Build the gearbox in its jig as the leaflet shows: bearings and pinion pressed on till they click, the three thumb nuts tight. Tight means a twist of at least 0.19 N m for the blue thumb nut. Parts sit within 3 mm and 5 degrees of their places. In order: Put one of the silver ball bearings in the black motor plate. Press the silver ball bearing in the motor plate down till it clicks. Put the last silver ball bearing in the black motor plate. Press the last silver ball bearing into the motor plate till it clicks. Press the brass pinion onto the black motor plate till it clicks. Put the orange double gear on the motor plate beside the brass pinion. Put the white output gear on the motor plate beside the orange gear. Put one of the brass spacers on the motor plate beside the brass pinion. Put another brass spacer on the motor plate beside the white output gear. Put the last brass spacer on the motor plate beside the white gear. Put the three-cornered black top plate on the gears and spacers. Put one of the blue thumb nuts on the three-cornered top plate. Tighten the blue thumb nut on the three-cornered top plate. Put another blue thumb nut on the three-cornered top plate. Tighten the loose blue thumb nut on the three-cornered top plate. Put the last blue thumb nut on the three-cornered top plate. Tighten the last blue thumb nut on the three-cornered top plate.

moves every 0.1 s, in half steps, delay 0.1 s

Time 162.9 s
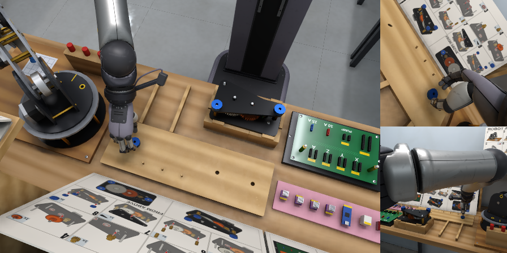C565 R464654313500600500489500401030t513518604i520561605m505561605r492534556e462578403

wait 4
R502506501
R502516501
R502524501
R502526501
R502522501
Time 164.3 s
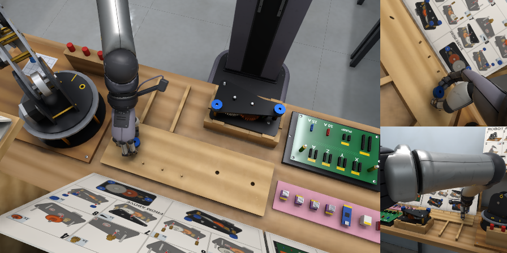C565 R464660313500600500489500401030t513518604i520561605m505561605r492534556e463580402

Rt500505500i500495500m500495500
Ri500495500m500495500
Rt500504500i500495500m500495500
Rt500499500i500499500m500499500
Rt500504499i500498499m500498499r500500499
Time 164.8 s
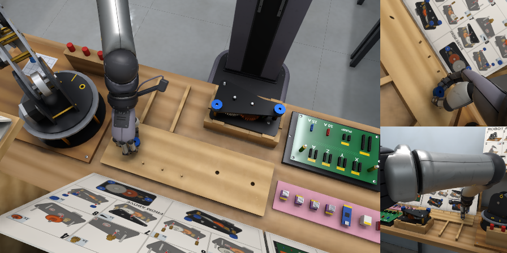C565 R464660313500600500489500401021t513522605i520555606m505555606r492534556e463580402

Rt501509498i500497499m500497498r500500497
hold
R502496501i499496499m500496499
R504484502r500500498e496500505
R506468502i499495499r500500498e494492510
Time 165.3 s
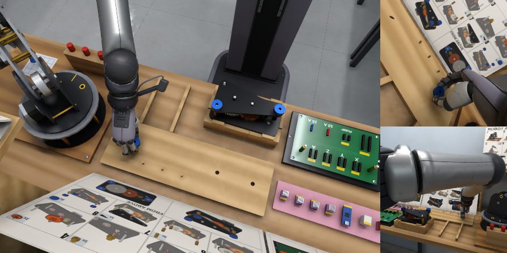C565 R464660313500600500489500401019t513523604i520555605m505555605r492534553e463580402

R510444506500498500500r500500498e489480521
R519426512e487470527
R540412523500494500500t500508498i500496499r500500498
R563408535500494500500
R588418549500492500500
